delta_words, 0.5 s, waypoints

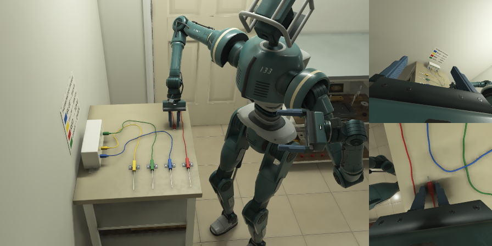R -21 1127 1376, 3 92 -38, -100 -1 -10, 26. L 307 683 820, -99 7 12, 9 -34 94, 110. Base. Camera 1144, 2 63 78, 100 -3 0

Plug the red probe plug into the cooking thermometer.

R right 1 down 1 near 1 tipaway 0 close 26 L right 0
